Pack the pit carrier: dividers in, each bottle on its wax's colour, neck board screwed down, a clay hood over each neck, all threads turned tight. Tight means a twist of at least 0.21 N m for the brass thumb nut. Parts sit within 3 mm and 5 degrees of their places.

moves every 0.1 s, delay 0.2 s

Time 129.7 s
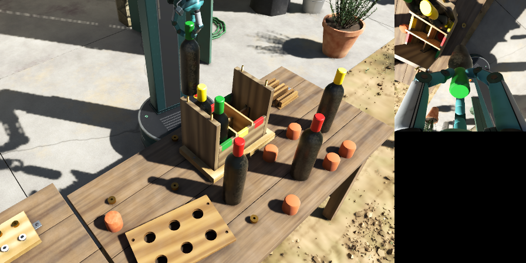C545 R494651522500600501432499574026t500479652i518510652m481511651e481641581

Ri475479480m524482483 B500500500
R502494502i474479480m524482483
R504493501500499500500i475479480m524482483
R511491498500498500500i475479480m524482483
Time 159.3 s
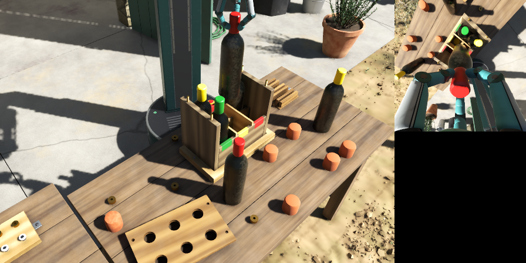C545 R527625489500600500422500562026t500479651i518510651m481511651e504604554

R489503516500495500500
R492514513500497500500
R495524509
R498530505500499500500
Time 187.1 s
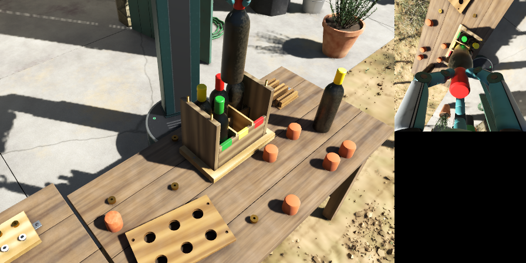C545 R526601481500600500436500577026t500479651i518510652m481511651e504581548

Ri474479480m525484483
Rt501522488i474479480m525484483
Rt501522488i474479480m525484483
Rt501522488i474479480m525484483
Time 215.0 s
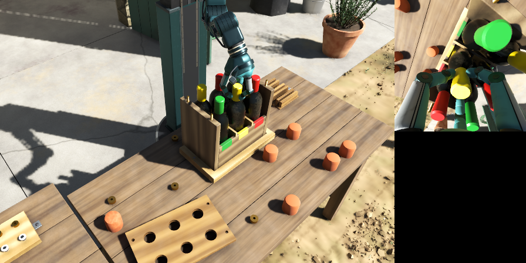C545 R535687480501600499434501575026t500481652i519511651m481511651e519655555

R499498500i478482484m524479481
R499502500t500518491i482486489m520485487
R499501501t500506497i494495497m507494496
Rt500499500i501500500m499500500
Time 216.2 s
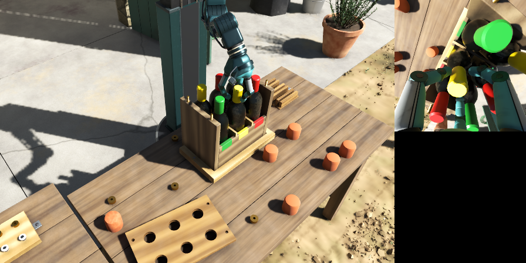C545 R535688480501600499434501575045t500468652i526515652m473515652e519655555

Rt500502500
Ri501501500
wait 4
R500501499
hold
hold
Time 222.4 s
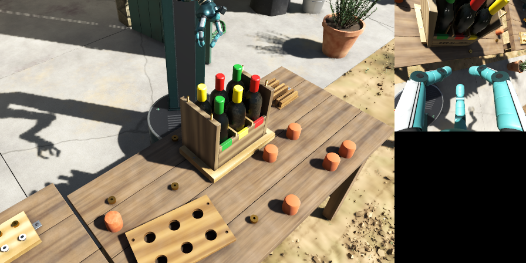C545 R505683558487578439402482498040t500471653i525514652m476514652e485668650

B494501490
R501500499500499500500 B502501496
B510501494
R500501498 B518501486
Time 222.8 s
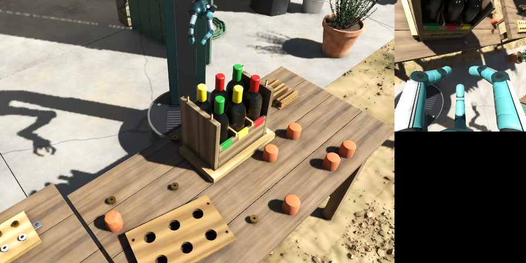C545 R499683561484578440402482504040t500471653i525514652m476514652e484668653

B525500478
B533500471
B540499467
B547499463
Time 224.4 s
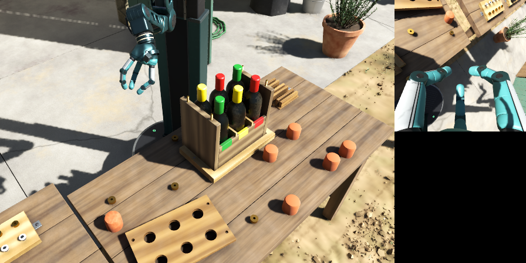C545 R438683479459578453413482545040t500471653i525514652m476514652e462668565

B562497457
B558497462
B553497465
B546498468
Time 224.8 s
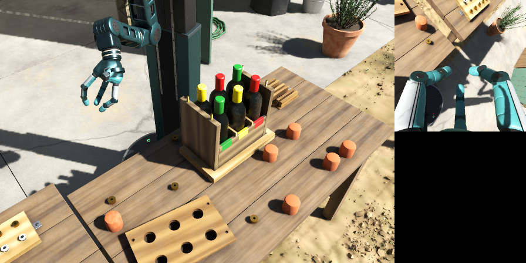C545 R411683459453578459420482557040t500471653i525514652m476514652e447668543

R501499501 B539498474
B532498479
B525499484
R502499501 B517499491
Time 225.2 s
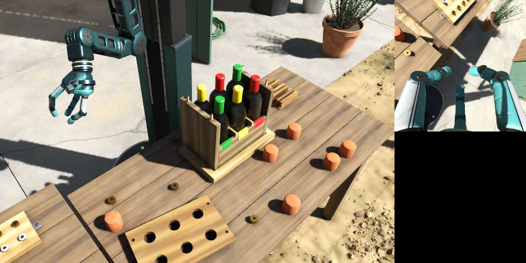C545 R391683448450578463426482564040t500471653i525514652m476514652e437668529

B509499495
hold
hold
hold
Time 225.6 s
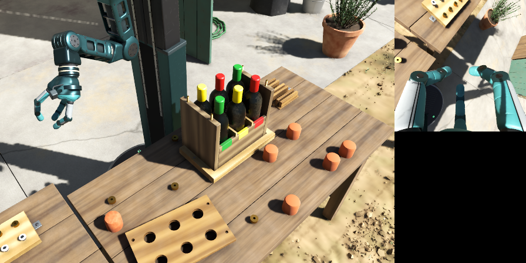C545 R386683444449578465427482566040t500471653i525514652m476514652e433668525

hold
hold
hold
hold
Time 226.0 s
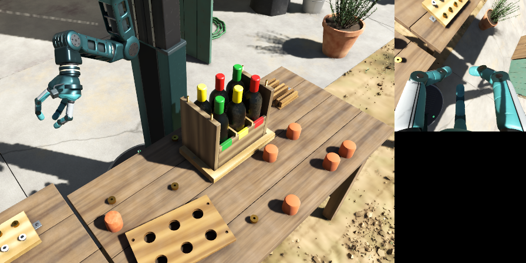C545 R386683445449578464427482566040t500471653i525514652m476514652e434668526

hold
hold
R500501500 B500500500
R500506500e500506500
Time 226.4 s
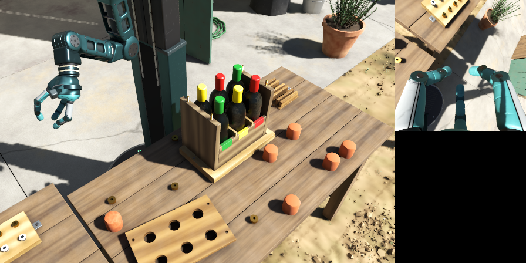C545 R386683445448578465427482566040t500471653i525514652m476514652e434668526

R500514500e500514500
R500520500e500520500
R500525500e501521502
R500526500e502521502
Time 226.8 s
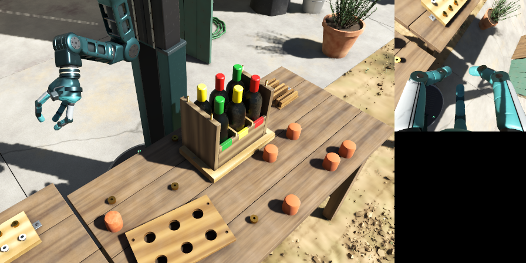C545 R386687445448578465427482566040t500471653i525514652m476514652e434672526

R500524500e501521501
R500521500e500521500
R500520500e500521500
R500520500e500521500
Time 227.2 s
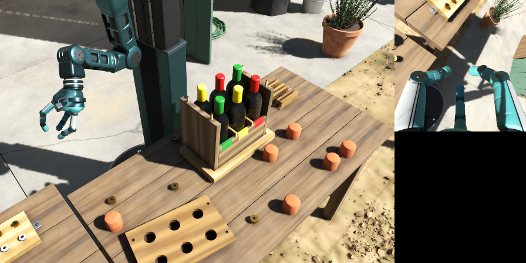C545 R386698445448578465427482566040t500471653i525514652m476514652e434681527

R500521500e500521500
R500520500e500521500
R500520500e500521500
R500520500e500521499
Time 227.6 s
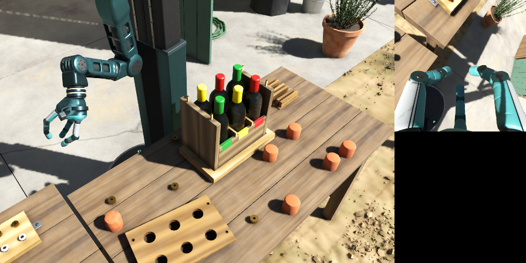C545 R386707445448578465427482566040t500471653i525514652m476514652e434690527

R500520500e500521499
R500517500e499521498
R500511500e498518497
hold
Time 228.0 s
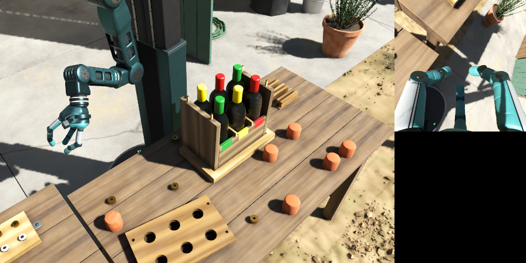C545 R386715445449578465427482566040t500471653i525514652m476514652e434699526

hold
hold
hold
hold
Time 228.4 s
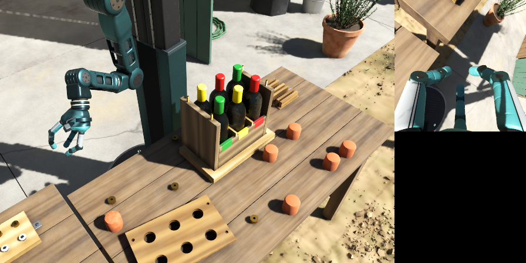C545 R386717445448578464427482566040t500471653i525514652m476514652e434701526

R503501496500497502500
R508502493500494504500
R513503489500490506500
R517504486500486508500
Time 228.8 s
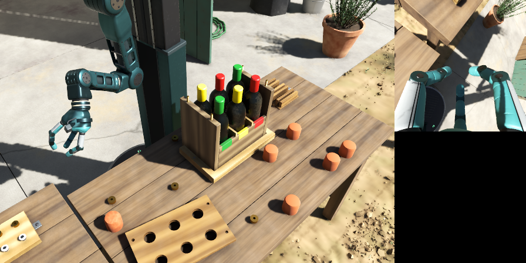C545 R387717444448577463425480563040t500471653i525514652m476514652e433701526

R519505484500484509500
R520506484500484509500
R521506484499484509500
R521506485499483509500
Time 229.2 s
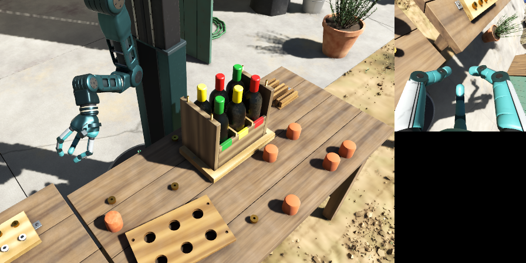C545 R395719437448570451417470546040t500471653i525514652m476514652e433701529

R522505487499483509500
R522506487499483510500
R521506488499484510500
R521507488498484509500
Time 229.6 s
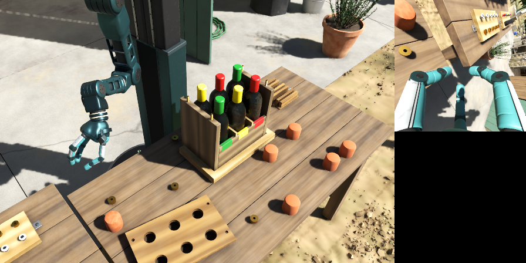C545 R404721430452562438413458526040t500471653i525514652m476514652e431701531

R521507489498483509500
R522507490499483509500
R521507490499484510500
R521507490498484510500
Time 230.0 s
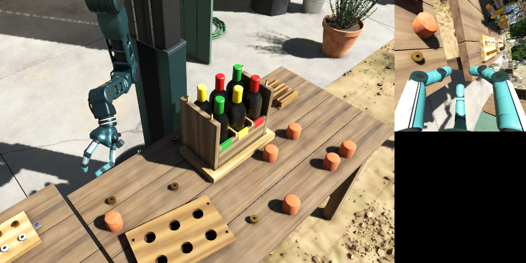C545 R413724425460554426416446506040t500471653i525514652m476514652e430701532

R521508491498483509500
R520508491498484509500
R520508491498484509500
R520508491498484510500
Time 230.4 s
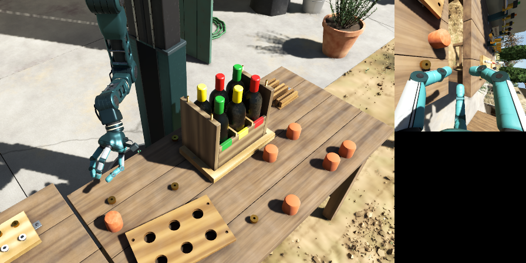C545 R422727421471547417425435489040t500471653i525514652m476514652e428701532

R520509492499484510500
R519509492499484510500
R519508491499484510500
R519507491498483510500
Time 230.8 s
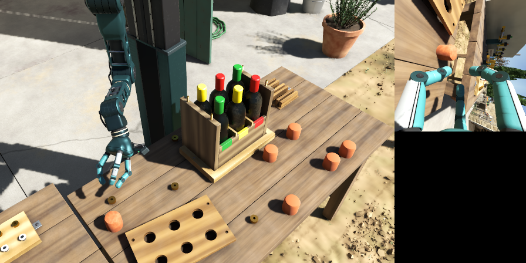C545 R431730417485542411440424474040t500471653i525514652m476514652e427701530

R519508491498483509500
R519508491499484509500
R520507491499484510500
R520507492499484510500
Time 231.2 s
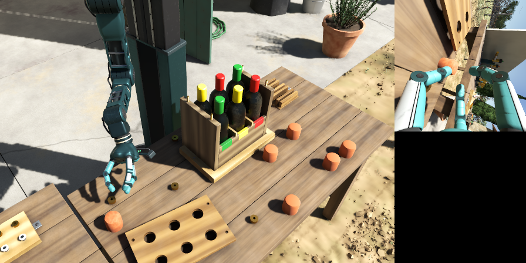C545 R440733413502539408459416464040t500471653i525514652m476514652e427702525

R520507492498484510500
R520507492499484510500
R520507491499484510500
R520508492499484510500
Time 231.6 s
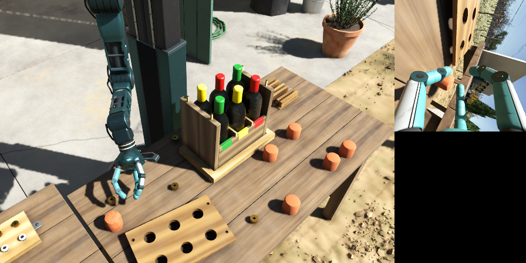C545 R449736409518538409482411459040t500471653i525514652m476514652e427702520

R520508492499484510500
R520508491499484510500
R520509491499485509500
R519510491500486508500
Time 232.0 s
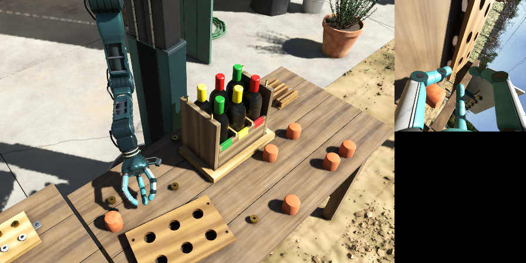C545 R458740406533541415505409459040t500471653i525514652m476514652e428702513

R515510492500490506500
R510509493500493504500
R505505496
hold
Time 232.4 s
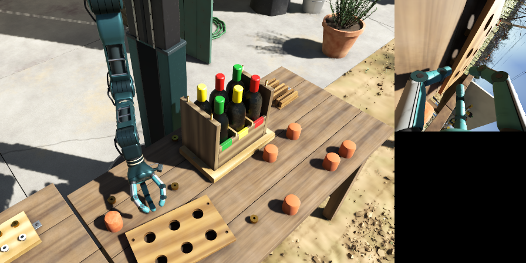C545 R465744403542544420520410461040t500471653i525514652m476514652e430702506

hold
R504504496500500500500
R508508492
R510509489500499500500
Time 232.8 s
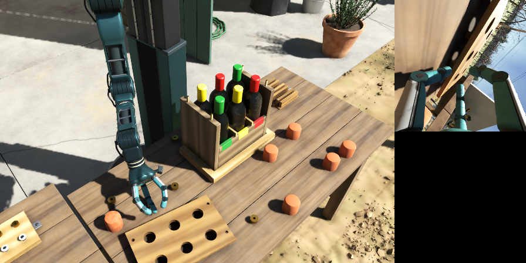C545 R466745402542544421521410461040t500471653i525514652m476514652e430701505

R510508487
R511506485
R511504483
R511503480
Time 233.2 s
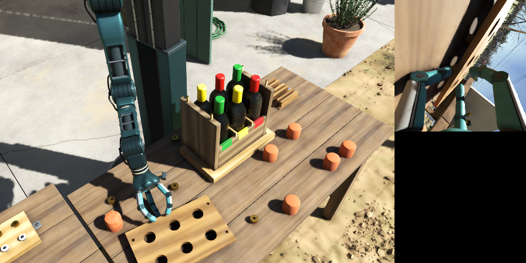C545 R470748396543544421521410461040t500472652i525514652m476514652e432700498

R511503479
R509502484497500498500
R506501491495500497500
R502499497492500496500
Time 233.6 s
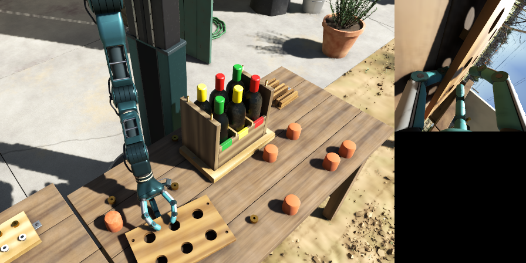C545 R474748389543544421521410461040t500472653i525514652m476514652e435698490

R500498500489500494500
R499498502488500493500
R499498502487500493500t500501499
R499498502487500493500
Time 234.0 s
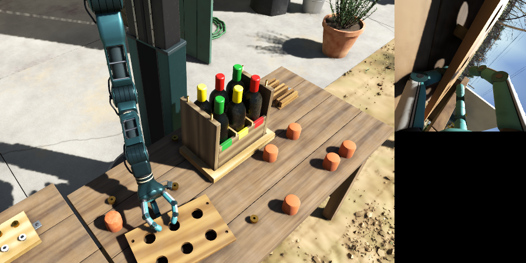C545 R474746389545532417516405472041t500471653i525514652m476514652e434699494

R499498502488500493500
R499499501489500494500t500501499
R499500501491500495500i498499500m502499500
R499501501t500501500i497498501m504497500
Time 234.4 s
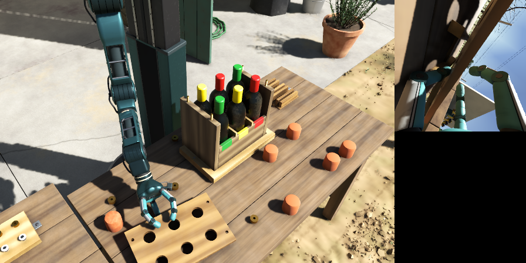C545 R474743389548516414508401486041t500471653i525514652m476514652e432700498

R500502500497500498500
R500502500i496498500m504497500
Ri495497500m504497500
Ri495497500m504497500
